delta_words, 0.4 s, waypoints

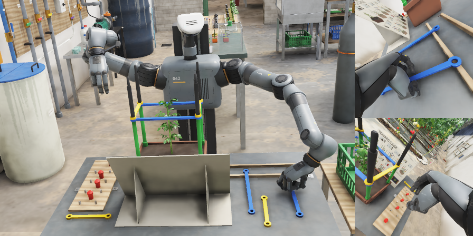R -339 514 1512, 1 100 1, 8 1 -100, 30, tips 17 24 124, 26 70 124, 6 70 125, -13 40 67. L 371 897 1263, 1 100 6, 99 -1 14, 11, tips 17 -27 108, 26 -66 109, 6 -44 75, -13 -41 67. Base. Camera 910, -3 40 91, 100 8 0

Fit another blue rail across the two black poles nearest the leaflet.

R near 1 open 1t500500500i500500500m500500500r500500500 L down 6 close 7t500497500i500508500m500500500r500500500 B500500500
